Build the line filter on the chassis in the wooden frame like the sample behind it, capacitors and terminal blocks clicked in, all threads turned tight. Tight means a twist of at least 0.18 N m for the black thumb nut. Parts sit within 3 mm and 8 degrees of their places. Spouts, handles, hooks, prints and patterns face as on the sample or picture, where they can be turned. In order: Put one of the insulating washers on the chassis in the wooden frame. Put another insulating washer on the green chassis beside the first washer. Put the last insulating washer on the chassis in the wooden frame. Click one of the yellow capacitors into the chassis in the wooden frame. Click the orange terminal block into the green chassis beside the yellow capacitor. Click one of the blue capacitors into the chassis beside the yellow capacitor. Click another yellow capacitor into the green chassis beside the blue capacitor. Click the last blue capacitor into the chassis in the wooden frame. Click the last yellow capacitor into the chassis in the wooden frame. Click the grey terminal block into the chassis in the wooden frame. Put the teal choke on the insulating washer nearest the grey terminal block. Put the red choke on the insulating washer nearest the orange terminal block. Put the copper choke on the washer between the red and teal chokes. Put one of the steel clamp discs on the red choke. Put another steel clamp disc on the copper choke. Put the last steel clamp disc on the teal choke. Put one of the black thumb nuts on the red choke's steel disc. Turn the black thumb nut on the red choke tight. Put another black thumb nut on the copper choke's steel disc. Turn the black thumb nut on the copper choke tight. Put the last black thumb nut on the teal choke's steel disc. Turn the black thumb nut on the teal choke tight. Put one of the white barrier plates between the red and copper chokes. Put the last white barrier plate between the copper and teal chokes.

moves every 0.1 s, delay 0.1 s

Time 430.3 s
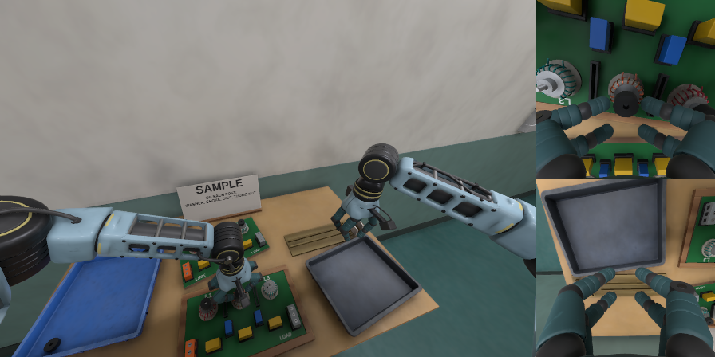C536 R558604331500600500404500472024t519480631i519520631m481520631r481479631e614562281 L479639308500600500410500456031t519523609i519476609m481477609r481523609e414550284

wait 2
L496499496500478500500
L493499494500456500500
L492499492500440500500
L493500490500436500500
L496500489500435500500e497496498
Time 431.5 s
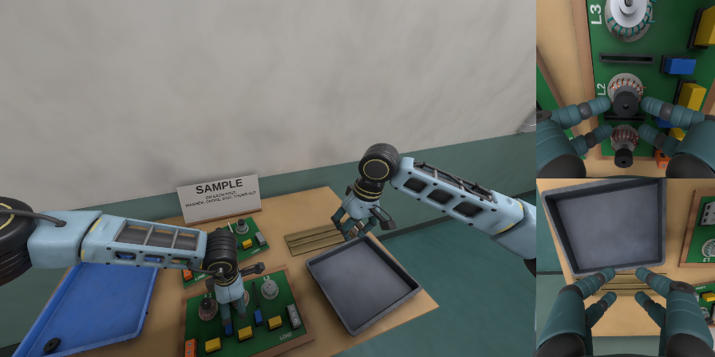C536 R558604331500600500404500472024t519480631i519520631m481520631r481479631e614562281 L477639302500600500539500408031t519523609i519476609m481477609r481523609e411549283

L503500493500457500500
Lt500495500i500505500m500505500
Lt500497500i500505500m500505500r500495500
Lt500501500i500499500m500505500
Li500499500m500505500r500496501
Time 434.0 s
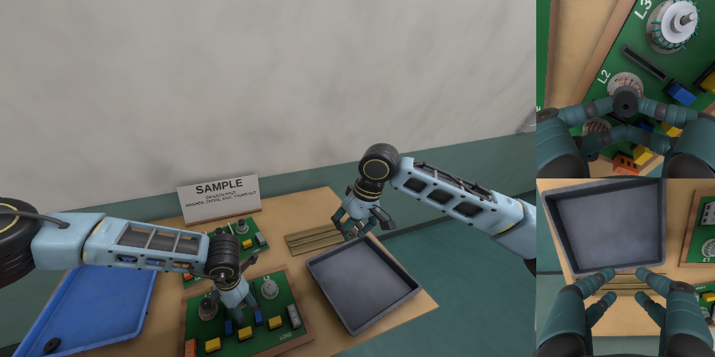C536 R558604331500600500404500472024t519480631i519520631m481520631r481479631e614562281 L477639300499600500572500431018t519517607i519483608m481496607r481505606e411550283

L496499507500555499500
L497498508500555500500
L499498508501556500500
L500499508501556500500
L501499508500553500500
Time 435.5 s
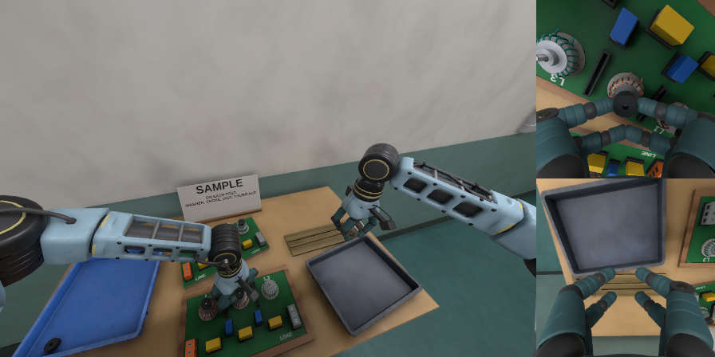C536 R558604331500600500404500472024t519480631i519520631m481520631r481479631e615562281 L478639307500600501428500431018t519517608i519483608m481496607r481505606e413549284

L500499499
hold
Lt500489493i500517487m500514487r500486488
Lt500496498i500506496m500505496r500495496
Lt500501500i500499500m500499500r500501500
Lt500503500i500497500m500497500r500503500
Lt500504500i500495500m500495500r500505500
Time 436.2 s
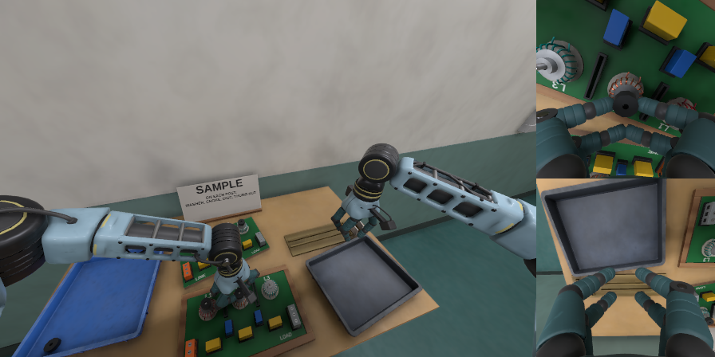C536 R558604331500600500404500472024t519480631i519520631m481520631r481479631e615562281 L478639307500600501424500435021t519519608i519481608m481494608r481507607e413549284

Lt500506501i500494501m500486501r500513501
Lt500505501m500487501r500512501
Lt500501500i500500501m500490501r500510501
Lt500499500i500501500m500493500r500507501
Lm500496500
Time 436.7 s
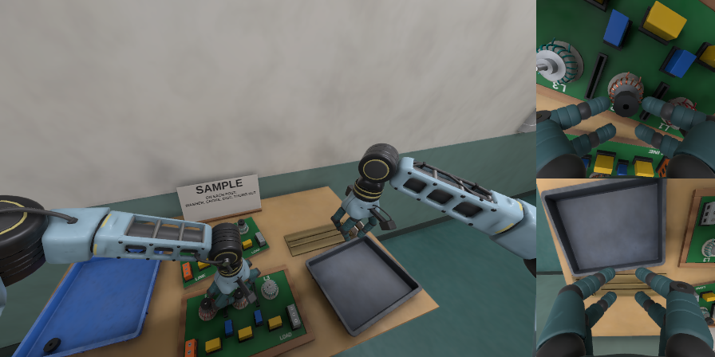C536 R558604331500600500404500472024t519480631i519520631m481520631r481479631e614562281 L478639307500600500424500435032t519524609i519476609m481480609r481520608e413549284

hold
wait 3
L499498499
L499493499
L499487499
L500476499
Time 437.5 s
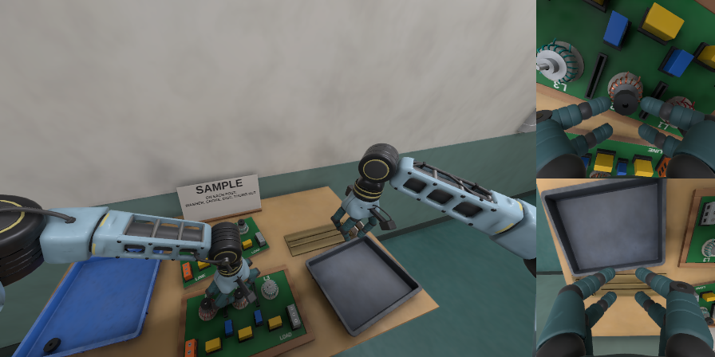C536 R558604331500600500404500472024t519480631i519520631m481520631r481479631e614562281 L478638307500600500424500435030t519523609i519477609m481477609r481523609e413549284

L499468499500499500500t500504502i500496502m500496502r500504502
L495470498499495500500t500516513i500483515m500482515r500517515
L488477497500488500500t500523521i500476522m500475522r500524522
L476487496500474500500t500518517
L466494494500461500500r500512509
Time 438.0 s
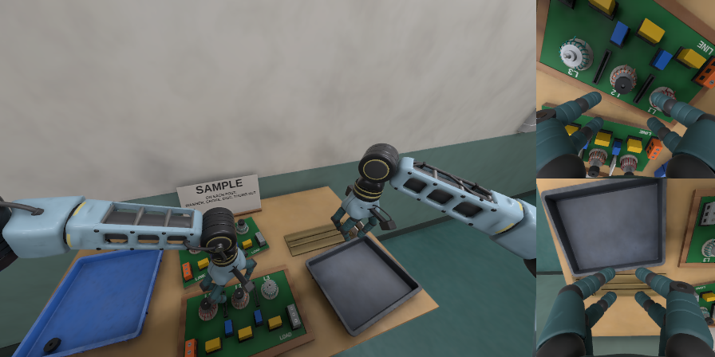C536 R558604331500600500404500472024t519480631i519520631m481520631r481479631e614562281 L475626307500600501430500428067t519542626i519459626m481459626r481541626e409544281

L456498493500450500500t500504503i500496503e469494477
L450499492500443500500e466494472
L448500492500439500500e464496468
L447500492500438500500e465500465
L446500492499438500500e467502463
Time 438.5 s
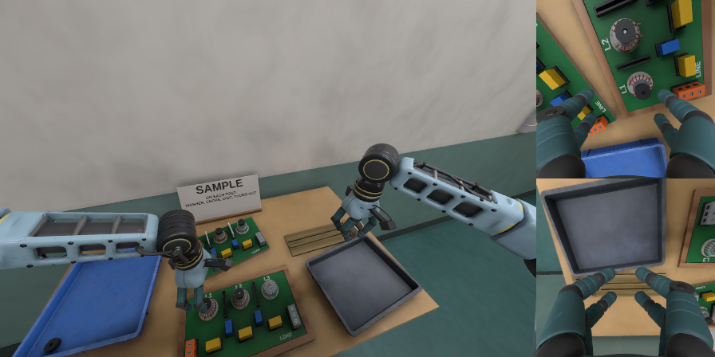C536 R558604331499600500404500472024t519480631i519520631m481520631r481479631e615563281 L455626304500600501504501400080t519548631i519452631m481452631r481548631e395541270

L446500491499438500500
L447499492499438500500e470513459
L447500492500438501500e473516458
L446500492500438501500
L447500492500438501500e480518457
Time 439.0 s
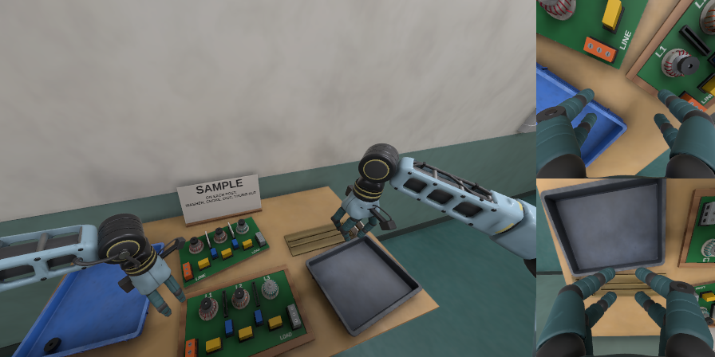C536 R558604331500600500404500472024t519480631i519520631m481520631r481479631e615562281 L432625301501600500584499446080t519549631i519452631m481452631r481548631e381545252

L447500492500438501500e484519459
L446500492499438501500
L446500492499438501500
L446500492499438501500
L446500492500438501500
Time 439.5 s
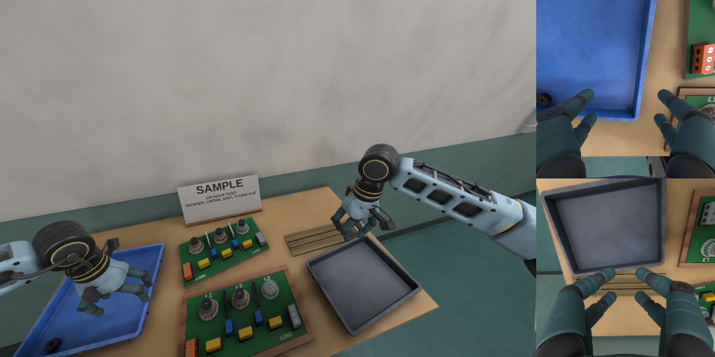C536 R558604331500600500404500472024t519480631i519520631m481520631r481479631e615563281 L408626298501600500593499537080t519549631i519452631m481452631r481548631e374553233

L446499492500438501500
L447499492500438501500
L447501492499438501500
L450507493499442501500
L455514493499448501500
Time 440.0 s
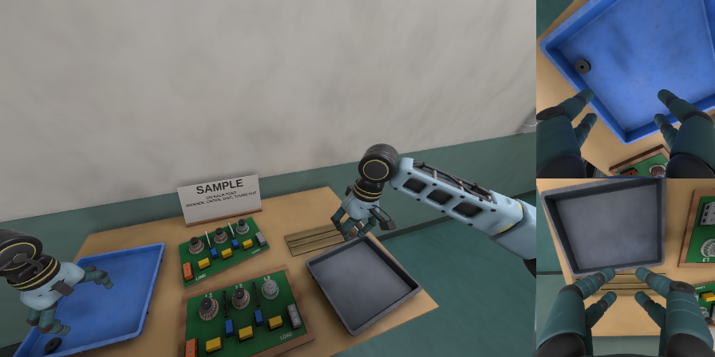C536 R558604331500600500404500472024t519480631i519520631m481520631r481479631e615563281 L385626295501600500523500597080t519549631i519452631m481452631r481548631e373557221

L466518495500461501500
L477519496500474501500
L488513498500486501500
hold
hold
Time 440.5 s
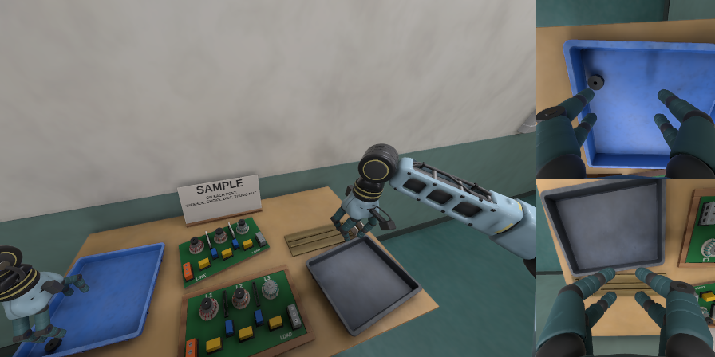C536 R558604331500600500404500472024t519480631i519520631m481520631r481479631e615563281 L373633293501600500476500597080t519549631i519452631m481452631r481548631e373559219

hold
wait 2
L501500500
L502500500
hold
L502499499
